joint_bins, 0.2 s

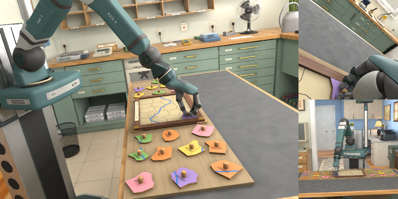R joints -4 41 104 -2 1, 656 57 38, 0 1 -100, 100 5 0, 5, tips 16 37 125, 24 56 125, 6 56 125. Torso joints 660. Camera 814 -698 377, -35 87 -34, 94 33 -12

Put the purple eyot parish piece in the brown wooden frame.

128 128 128 128 128 19 128 123 129 128 130 129 128 132 129 128
